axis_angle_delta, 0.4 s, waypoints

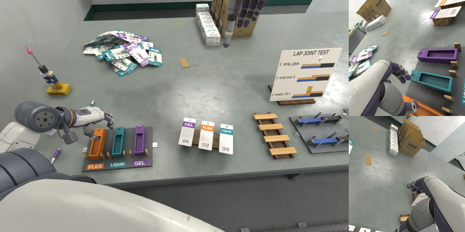R 583 68 402, 0 0 -100, 100 0 0, 96, tips 15 -12 123, 21 106 124, 4 106 125, -13 107 122, -28 104 102. L 312 405 88, 2 -1 -100, -96 27 -2, 48, tips 15 -15 124, 24 -78 126, 6 -79 125, -10 -40 66, -22 -39 59. Base. Camera 118 30 619, 55 24 -80, 40 -92 0

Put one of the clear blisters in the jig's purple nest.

right position: 0.0 0.0 0.0
left position: -1.8 7.7 -0.2; rotation: 0.01 0.00 1.00 29.1; gripper: 4.8; thumb: 0.0 0.0 0.0; index: 0.0 -0.1 0.0; middle: 0.0 0.0 0.0; ring: 0.0 0.0 0.0; little: 0.1 0.0 0.0
base: 0.0 0.1 0.0
